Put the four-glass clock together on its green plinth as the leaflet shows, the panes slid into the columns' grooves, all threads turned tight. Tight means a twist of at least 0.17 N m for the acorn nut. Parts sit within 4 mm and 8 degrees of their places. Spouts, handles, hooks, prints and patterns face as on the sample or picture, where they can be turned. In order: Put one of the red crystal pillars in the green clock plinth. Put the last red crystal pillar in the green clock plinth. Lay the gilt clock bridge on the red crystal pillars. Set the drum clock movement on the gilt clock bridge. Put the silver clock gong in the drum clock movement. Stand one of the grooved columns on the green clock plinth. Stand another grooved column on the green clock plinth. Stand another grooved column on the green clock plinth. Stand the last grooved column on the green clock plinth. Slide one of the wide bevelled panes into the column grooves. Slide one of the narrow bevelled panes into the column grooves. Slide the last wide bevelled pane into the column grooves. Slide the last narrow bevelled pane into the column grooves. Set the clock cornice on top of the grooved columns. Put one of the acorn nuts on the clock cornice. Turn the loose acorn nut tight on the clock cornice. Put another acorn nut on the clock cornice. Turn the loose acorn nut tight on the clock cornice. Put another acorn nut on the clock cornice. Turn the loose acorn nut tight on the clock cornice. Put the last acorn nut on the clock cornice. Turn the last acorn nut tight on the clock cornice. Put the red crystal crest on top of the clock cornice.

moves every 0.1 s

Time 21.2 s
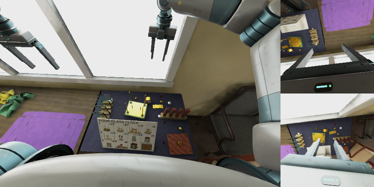C555 R525590375500600499593500464047e597528328 L368585351500600500400500506128e340531271

R519550462498544502500
R518550463498545502500e532523489 L501499499
R517551462498545502500e532522487
R517550462498545502500
R518551461498545503500
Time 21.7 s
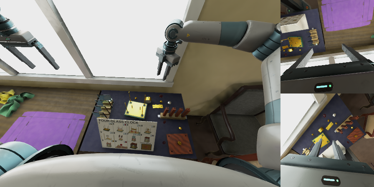C555 R533613359496600498549500413045e612538322 L368585351500600500400500506128e340531271

R518550462499545503500
R519550463499545503500
R518550463500545503500
R518550464500545503500
R518551463500544503500e523533480
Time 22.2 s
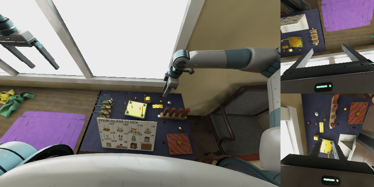C555 R541636343492600502482500402045e625552314 L368585351500600500400500506128e340531271

R518550464500545502500
R519550463501545502500
R519550464502545502500
R519549464502544502500
R518547467502541501500e512542476
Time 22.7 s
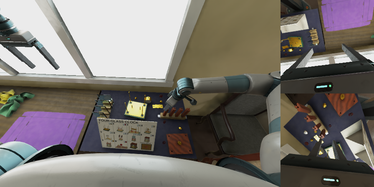C555 R549659327492599509423500436045e634570304 L368585351500600500400500506128e340531271

R514544474501532501500e506536481
R509543483501521501500e501531486
R505548491e496530491
R502554496500504500500e492531494
R501554498e490530496
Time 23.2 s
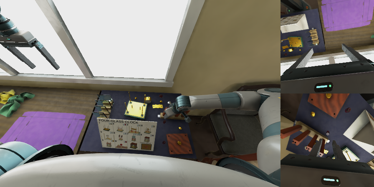C555 R553681320495599512407500463045e635585298 L368585351500600500400500506128e340531272

R501548499e490527496
R501536498e492520497
R501525499e495513498
R501513499e497507499 L501498498
R501505500501500500500e498503500
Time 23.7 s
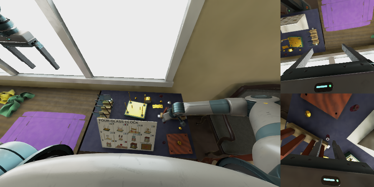C555 R553696320495599512407500463045e632594296 L368585351500600500400500506128e340531271

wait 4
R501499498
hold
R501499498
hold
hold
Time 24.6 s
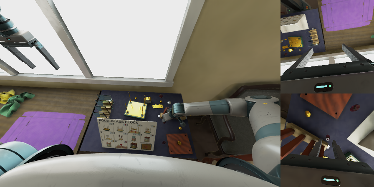C555 R553697320495599513407500463045e632594296 L368585351500600500400500506128e340531271

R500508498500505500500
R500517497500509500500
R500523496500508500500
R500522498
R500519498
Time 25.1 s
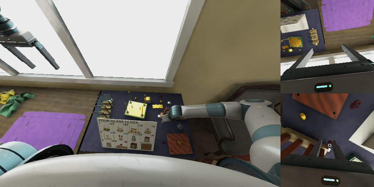C555 R552704319496599513404500471045e630599295 L368585351500600500400500506128e340531272

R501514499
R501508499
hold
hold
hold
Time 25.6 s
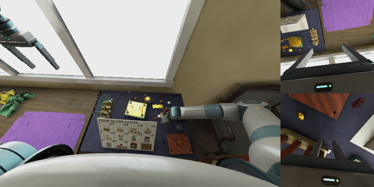C555 R552707319496599513404500471045e629601294 L368585351500600500400500506128e340531271

hold
hold
R499488497e502493504
R497475494e504488505
R494461492e506483506
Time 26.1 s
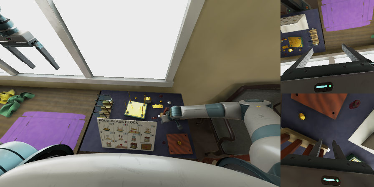C555 R551702318496599513404500471045e629599295 L368585351500600500400500506128e340531271

R491455492e504483508
R485459496e497486513
R479468500500499500500e488492518
R477480504498494500500e483494521
R480490505497489499500e482493522
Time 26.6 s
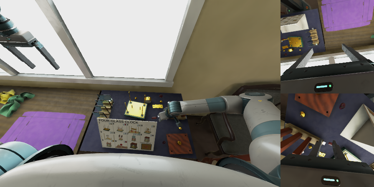C555 R543687318496599512405500467045e627594300 L368585351500600500400500506128e340531272

R485495505496484498500
R489498503495481498500
R492498503495479498500
R493499503495478497500
R494499505496478497500
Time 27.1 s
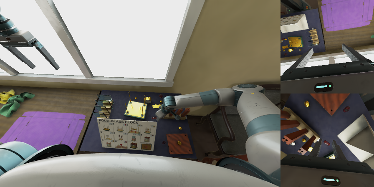C555 R539687320498600504420500440045e620590309 L368585351500600500400500506128e340531271

R493499506496479497500
R495499506496479496500e480487520
R495500506496479496500
R496500507496479496500
R497501507497479495500
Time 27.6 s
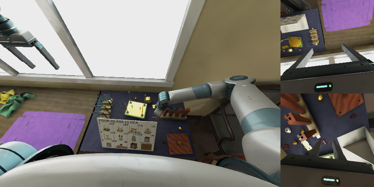C555 R536687323503600497444500417045e612585317 L368585351500600500400500506128e340531271

R497502507497479495500
R498503506497479495500
R498505506498479495500
R499506505498478495500
R500508505499478495500
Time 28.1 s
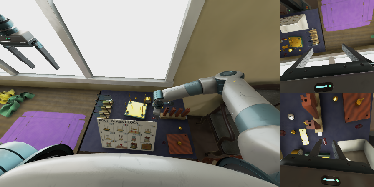C555 R535689326513599496474500403045e602583323 L368585351500600500400500506128e340531271

R500508504499479495500e477497511
R501509503499479494500
R501509502500479494500
R502510501500479494500
R502510501501479495500
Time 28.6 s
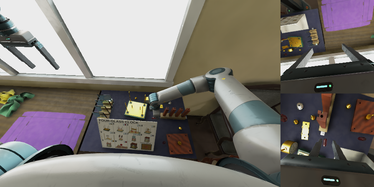C555 R535694328522598501507500400045e593582327 L368585351500600500400500506128e340531271

R502515500501482496500
R502520500501487497500
R501522499500493498500
R501520499500497499500
R500513500
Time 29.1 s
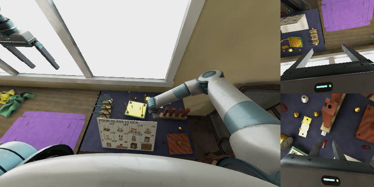C555 R535702328525597505522499403045e587587327 L368585351500600500400500506128e340531271

R501506499
hold
hold
R493502501500498502500
R486505503500496504500
R483510503499496504500
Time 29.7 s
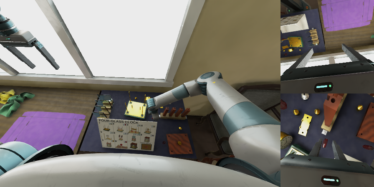C555 R533704329523597506524500403045e586589326 L368585351500600500400500506128e340531271

R485513502499497504500
R491517501
R496517500e491510498
R500512500
hold
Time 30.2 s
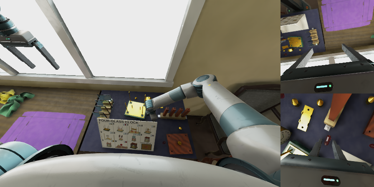C555 R529711330520598505527500404045e583593326 L368585351500600500400500506128e340531271

hold
hold
R501500498
R501501498
R501502499
R501503499
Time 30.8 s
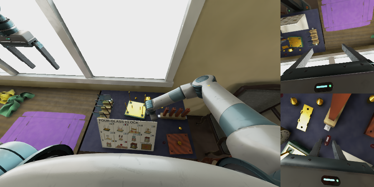C555 R529712330520598505527500404045e583593325 L368585351500600500400500506128e340531271

R501504499
R501504499
R501504499
hold
R501499499
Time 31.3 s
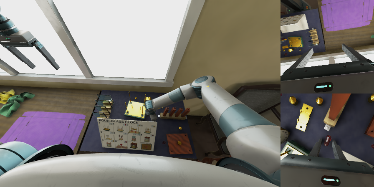C555 R529713330520598506527500404045e582594325 L368585351500600500400500506128e340531272

hold
hold
hold
hold
hold
R500499500
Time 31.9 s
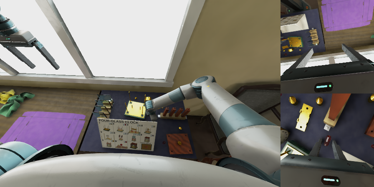C555 R529713329520598505527500404045e582594325 L368585351500600500400500506128e340531271

R500498500
hold
hold
hold
R501500499500499500460
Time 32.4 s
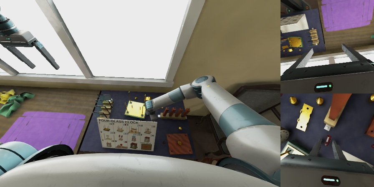C555 R529713330520598505527500404044e582594325 L368585351500600500400500506128e340531271

R501500499500499500460
R501499499500500500469
hold
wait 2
R500488498500500501500
R500477498500501503500
